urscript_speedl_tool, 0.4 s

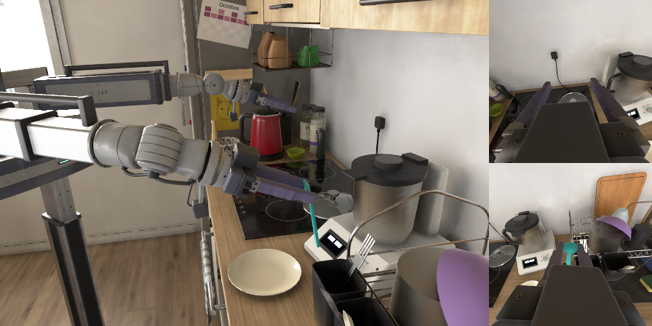R 88 266 553, 91 38 16, 9 17 -98, 27. L 125 257 1127, 93 34 12, 12 0 -99, 80. Camera 1540, -1 36 93, 100 4 0

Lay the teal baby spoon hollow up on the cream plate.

speedl(in_tool([-0.121, -0.198, -0.016, -0.08, -0.29, 0.64]), a=5) # right
rq_move(255) # right
speedl(in_tool([0.000, 0.000, 0.000, 0.00, 0.00, 0.00]), a=5) # left
rq_move(0) # left
